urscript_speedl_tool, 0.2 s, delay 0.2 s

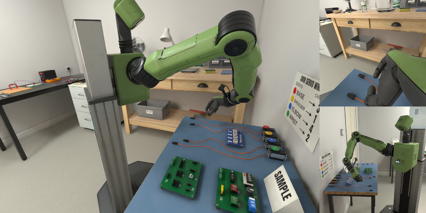R 226 335 709, -59 80 12, 19 -1 98, 11, tips 18 29 106, 18 65 107, 6 43 74, -10 41 66. Base. Camera 405, -2 38 93, 100 5 0

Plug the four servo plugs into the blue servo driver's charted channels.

speedl(in_tool([-0.001, -0.052, 0.094, -0.06, 0.20, -0.02]), a=5)
rq_move(227)
set_thumb([0.000, 0.000, 0.000])
set_index([0.000, 0.000, 0.000])
set_middle([0.000, 0.000, 0.000])
set_ring([0.000, 0.000, 0.000])
set_base([0.000, 0.000, 0.00])
